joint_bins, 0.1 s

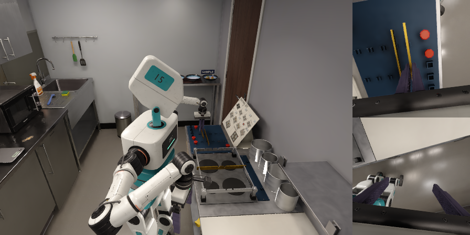R joints 113 74 -81 120 -67 113 -128, 329 -330 311, 0 0 -100, 0 -100 0, 128. L joints 89 122 -100 93 -90 78 -95, 153 675 82, 0 1 -100, -92 -40 0, 5. Torso joints 402. Base. Camera 506 -867 1046, -31 82 -47, 94 35 -1

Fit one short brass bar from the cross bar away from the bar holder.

128 128 128 128 128 128 128 255 125 129 141 132 130 139 131 0 128 128 128 128
